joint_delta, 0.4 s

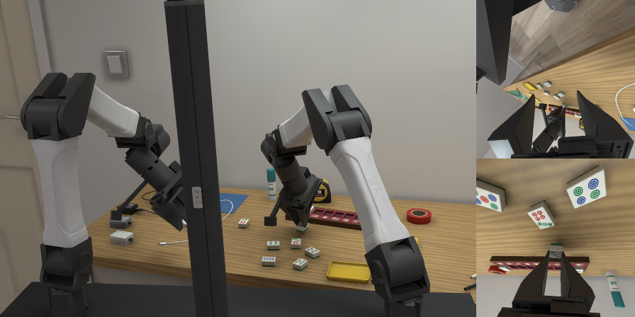R joints 28 43 80 40 117 53, 510 -108 35, 46 -27 -85, 49 87 -1, 21. L joints 13 6 119 41 51 -24, 329 142 113, 5 -66 -75, 68 57 -46, 75. Camera -769 -184 634, 94 16 -31, 15 -99 -6

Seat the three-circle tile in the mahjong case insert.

R416493480336428325490
